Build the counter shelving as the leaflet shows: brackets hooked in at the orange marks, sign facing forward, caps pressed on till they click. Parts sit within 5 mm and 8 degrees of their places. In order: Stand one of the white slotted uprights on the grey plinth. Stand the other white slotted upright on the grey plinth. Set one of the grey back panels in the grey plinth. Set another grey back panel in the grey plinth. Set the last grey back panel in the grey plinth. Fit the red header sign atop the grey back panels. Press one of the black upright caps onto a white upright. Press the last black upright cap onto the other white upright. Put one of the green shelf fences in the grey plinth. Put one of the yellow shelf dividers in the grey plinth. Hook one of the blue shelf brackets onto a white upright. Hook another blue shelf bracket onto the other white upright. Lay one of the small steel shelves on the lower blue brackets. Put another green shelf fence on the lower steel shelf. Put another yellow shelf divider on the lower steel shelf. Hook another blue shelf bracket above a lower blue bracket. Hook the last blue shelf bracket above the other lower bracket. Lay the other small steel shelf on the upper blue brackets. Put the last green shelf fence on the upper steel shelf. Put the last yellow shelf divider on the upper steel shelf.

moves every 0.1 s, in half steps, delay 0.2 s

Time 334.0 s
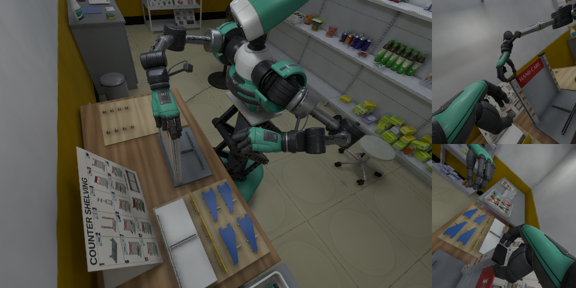C549 R474622370502600494539494408043t515518624i524576626m506576625r490540565l479539559e463590476 L530624355452585521586550494024t515473624i524434626m506434625r490460566l478461560e637628384

R405516561505528509500t500502500i500494500m500495500
R398528566505530509500t500503500m500497500e473494566
R398536568505530509500i499497499e477496571
R401536569503530509500t501510497i499495498m500495498r500500498l500500499e480498566
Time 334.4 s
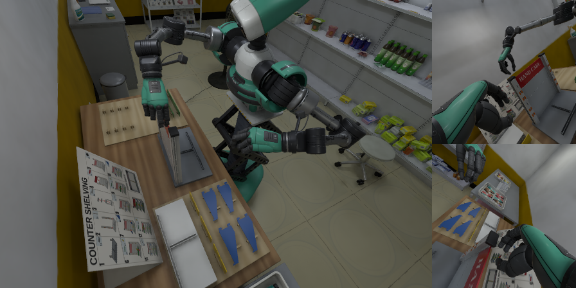C549 R462619378496600495528497404019t515530624i524564626m506563625r490540566l479539559e460587484 L530624355452585521586550494024t515473624i524434626m506434625r490460566l478461560e637628384

R405536574503530509500t500502500i500499500m500499500r500499500l500500501
R408538579505532509500t500505499i500497500m500498499r500500499l500500499
R414542584505530509500t499497502i500502501m500502501r500500501l500500501
R417542587505530509500t500498501e494502570
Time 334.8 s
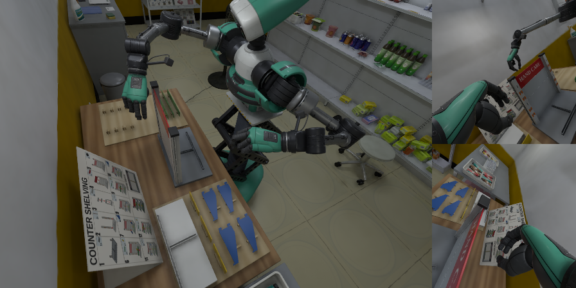C549 R442626392489599499506500400009t516535623i523559625m506560624r490540565l478539559e455587499 L530624355452585521586550494024t515473624i524434626m506434625r490460566l478461560e637628384

R423542591503530508500
R428542594503530508500
R436546599504528507500
R441546602504528505500e508508573
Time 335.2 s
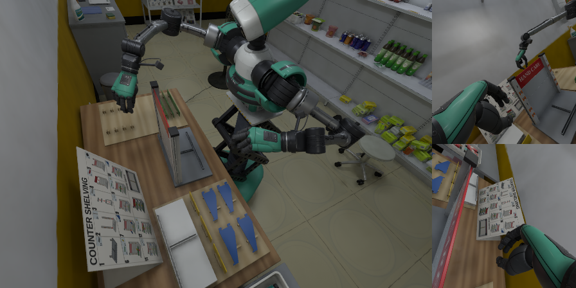C549 R424635409484599505485502401013t515533624i523561625m506561625r490540566l478539560e454589513 L530624355452585521586550494024t515473624i524434626m506434625r490460566l478461560e637628384

R447548606502528506500
R454548608501528504500
R465554611501528504500
R472552613501528502500
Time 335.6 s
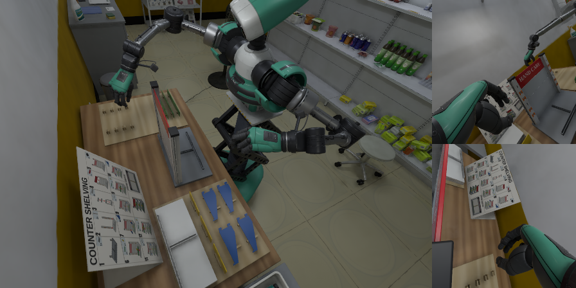C549 R412644430482598509465502406014t515532625i523561625m506561625r490540566l478539560e455591529 L530624355452585521586550494024t515473624i524434626m506434625r490460566l478461560e637628384

R481554614499528503500e530524577
R487554614498528501500e536524577
R500556614498528501500e542526577
R510556613496528499500e551530578
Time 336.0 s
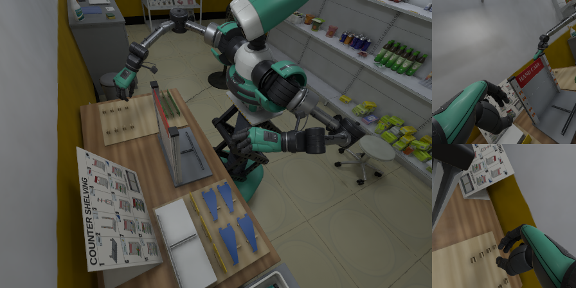C549 R405655453482598513447501415014t515532625i523561625m506561625r490540566l478539560e460597545 L530624355452585521586550494024t515473624i524434626m506434625r490460566l478461560e637628384

R524558610493528498500e563530582
R534558609491528497500
R550558606491528497500
R560556598488530496500
